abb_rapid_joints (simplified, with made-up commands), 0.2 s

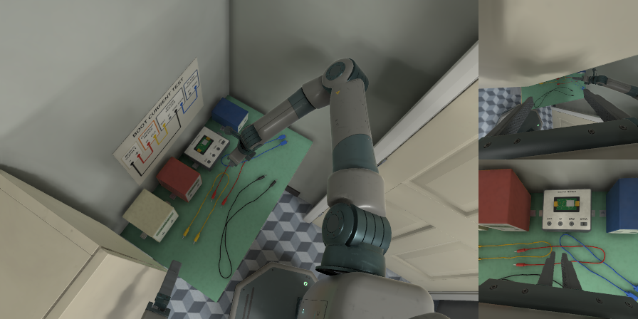R joints 23 84 -70 108 53 -36 -112, 397 -556 95, 25 1 -97, -43 -89 -12, 16. L joints 118 30 -118 132 -93 25 -87, 452 -47 480, 7 -65 -76, -22 -75 62, 128. Torso joints 910. Base. Camera 301 -71 1311, 6 -38 -92, -98 -22 3
T_ROB_R: MoveAbsJ [22.8,84.1,-70.1,108.1,52.7,-36.3,-111.7], v10, fine, tool0;
T_ROB_R: g_MoveTo 16.1;
T_ROB_L: MoveAbsJ [118.4,30.3,-117.9,131.9,-93.1,25.4,-87.4], v10, fine, tool0;
T_ROB_L: g_MoveTo 128.0;
Set_torso [910.3];
Set_base [0.0,0.0,0.0];

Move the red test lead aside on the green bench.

T_ROB_R: MoveAbsJ [22.1,86.5,-72.5,100.6,69.2,-34.7,-133.0], v300, fine, tool0;
T_ROB_L: MoveAbsJ [118.3,30.3,-117.9,131.9,-93.0,25.4,-87.5], v10, fine, tool0;
